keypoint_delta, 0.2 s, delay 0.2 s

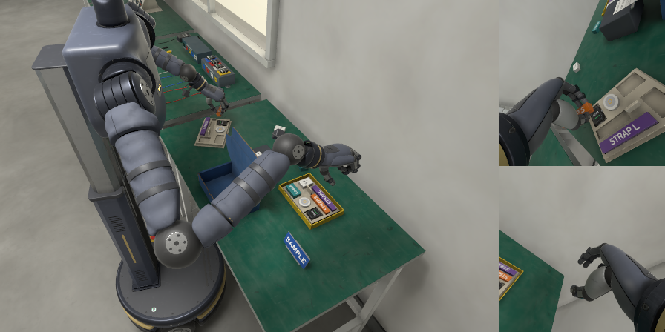R 252 620 613, 42 91 0, 81 -38 45, 48, tips 15 15 125, 23 78 125, 6 78 126, -10 40 66, -21 39 60. L -135 860 1258, 13 98 13, -97 10 23, 16, tips 15 -31 124, 23 -61 125, 6 -62 125, -10 -42 56, -22 -41 51. Base. Camera 1753, 0 69 72, 100 -1 0

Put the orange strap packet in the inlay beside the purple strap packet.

R500500500497502498504499502t500499499i500500500m500500500r500500500l500500500 L475535485482501462455508473t501490497i499506498m500504498r500500500l501501501 B500500500
